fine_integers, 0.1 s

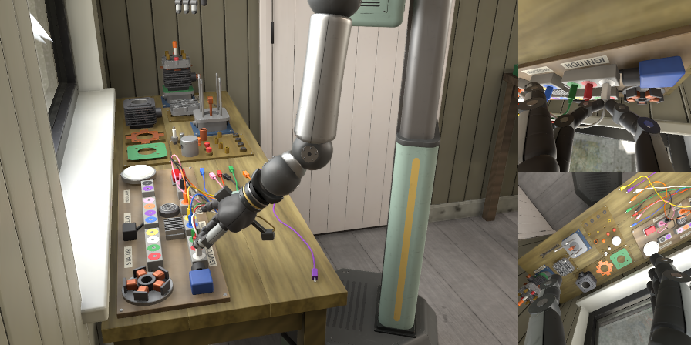R 545 37 455, 0 0 -100, 0 100 0, 126, tips 0 -75 145, 23 74 147, 0 74 147, -23 74 147. L 323 677 78, 72 3 -70, -7 100 -3, 0, tips 0 10 144, 23 -93 137, 0 -8 145, -23 -93 137. Base. Camera -33 1587 686, 22 -88 -43, -97 -24 -1
54493,3684,45470,-6,-31402,-1,12610,0,-7530,14509,2303,7362,14674,0,7362,14674,-2303,7362,14674,32348,67733,7782,-993,23374,-30,20,0,1016,14392,2303,-9266,13740,0,-773,14512,-2303,-9323,13687,0,0,0

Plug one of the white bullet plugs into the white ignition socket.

54572,3930,45442,-11,-31399,22,12610,0,-7528,14510,2303,7361,14675,0,7361,14675,-2303,7361,14675,32129,67726,6210,-999,23492,-61,0,0,-24,14001,2303,-9599,13491,0,882,13751,-2303,-9300,13730,-1,4,0
